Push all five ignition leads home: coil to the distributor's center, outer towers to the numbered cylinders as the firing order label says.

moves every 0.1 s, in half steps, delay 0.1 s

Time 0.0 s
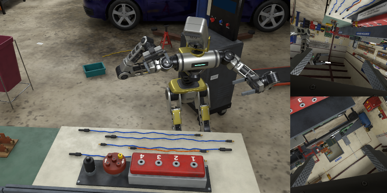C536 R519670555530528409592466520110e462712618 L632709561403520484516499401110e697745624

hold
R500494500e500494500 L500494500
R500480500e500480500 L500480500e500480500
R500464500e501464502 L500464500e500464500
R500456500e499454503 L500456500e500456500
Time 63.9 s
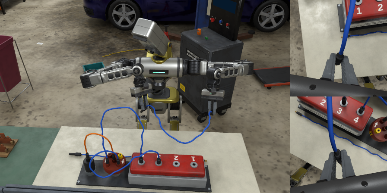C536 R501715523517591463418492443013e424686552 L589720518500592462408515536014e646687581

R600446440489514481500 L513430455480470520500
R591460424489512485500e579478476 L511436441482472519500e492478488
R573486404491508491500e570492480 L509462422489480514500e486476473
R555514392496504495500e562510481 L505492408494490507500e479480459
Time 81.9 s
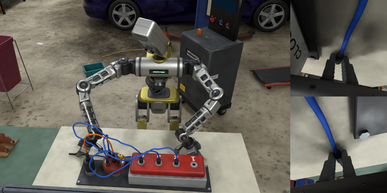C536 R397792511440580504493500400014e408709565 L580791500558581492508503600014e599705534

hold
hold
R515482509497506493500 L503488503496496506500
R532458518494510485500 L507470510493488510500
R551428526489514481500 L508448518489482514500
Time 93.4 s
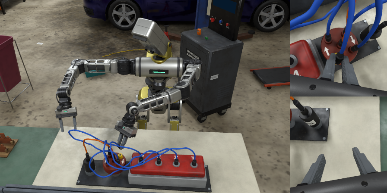C536 R390750518509587451402500481059e391700617 L465749485467586461424500565014e549694536

L499502498494500505500
L498506495484500514500
L499508494476500519500
L499510494473500523500
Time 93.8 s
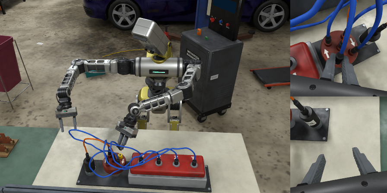C536 R391750518509587451402500481059e391700617 L465750484462580454423500564014e552694535

L500510496472500526500
L498510496474500525500
L499514498479500518500
L499516498486500513500e510526498
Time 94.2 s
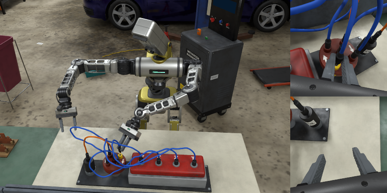C536 R391750518509587451402500481059e391700617 L465752483449561440424499564014e560697533

L499512498e502512499
hold
hold
hold
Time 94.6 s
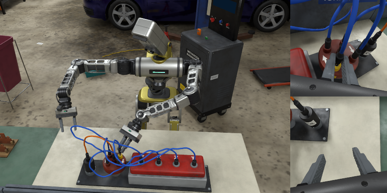C536 R391750518509586451402500481059e391700617 L465754483446557437424499564014e561700532

L501506502498500501500
L499512503496500500500
L498514501
L500512500500500500500
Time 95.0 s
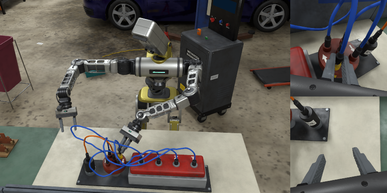C536 R391750518509587451402500481059e391700617 L465756483446556436424500565014e561702532

L500514500502500499500
L500520500
L500524500
L500528500503500497500
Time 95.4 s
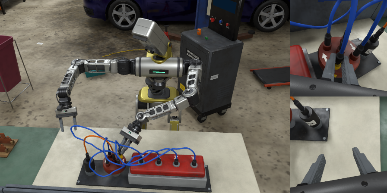C536 R391750518509586451402500481059e391700617 L465758483446555436424500564014e561704533

L500534500
L500534500
L500536500505500498500
hold
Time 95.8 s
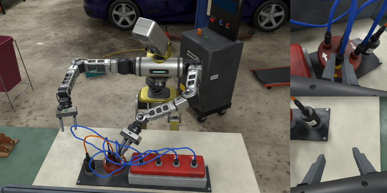C536 R391749519509586450402500481059e391700617 L465759483446555436424500564014e560705533

hold
L500524500504500498500
L500512500502500499500
L500502500
L500496500e500486500
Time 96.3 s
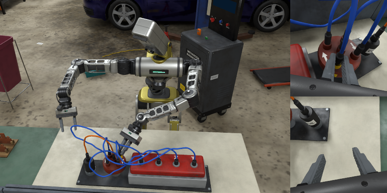C536 R391750518509587451402500481059e391701617 L465759483446555436423500564014e561705533

hold
hold
hold
L500496500500500500512
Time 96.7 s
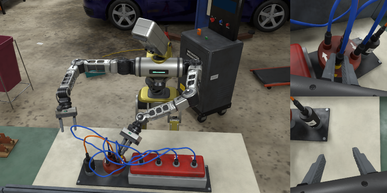C536 R390750518509587451402500481059e391700617 L465759483447556437424500564014e561704533

hold
L501500502
L504502505
L517486519
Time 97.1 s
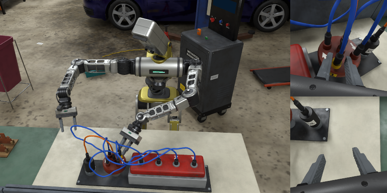C536 R391750518509587451402500481059e391700617 L465759484447556437424500564026e561704533

L535466539502500499509
Re498500501 L556450558506500495500e560446493
L571442571514500487516e565426498
L583444575523500479500e564412507
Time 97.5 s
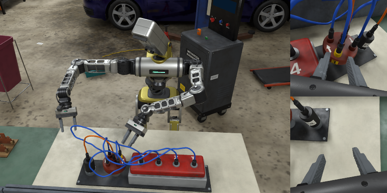C536 R391750518509587451402500481059e391700617 L474750493448559439424500564049e570698531

L584450570530500474508e555410515
L568460555527500477500e542432516
L548474538521500484500e530458513
L524488520511500491500
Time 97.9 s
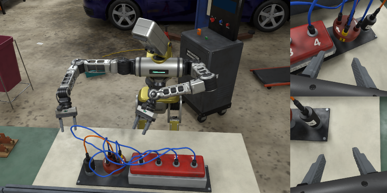C536 R391750518509586451402500481059e391700617 L490740507459577451424500565059e582680533

hold
hold
hold
hold
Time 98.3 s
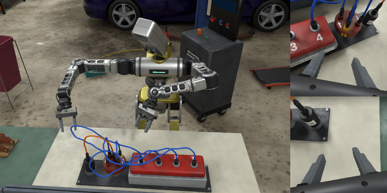C536 R391750518509587451402500481059e391700617 L492739508461580453424501565059e584678534

hold
hold
hold
hold
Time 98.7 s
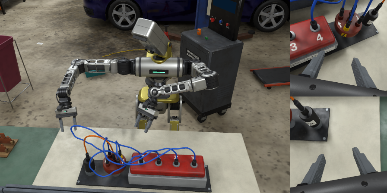C536 R391750518509587451402500481059e391700617 L492739508461580453424501564059e583678534

hold
hold
hold
hold
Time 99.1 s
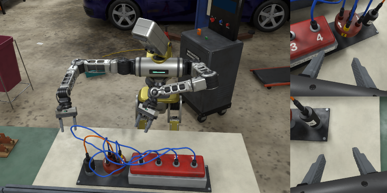C536 R391750518509587451402500481059e391700617 L492739508461580453424501564059e583678534

done
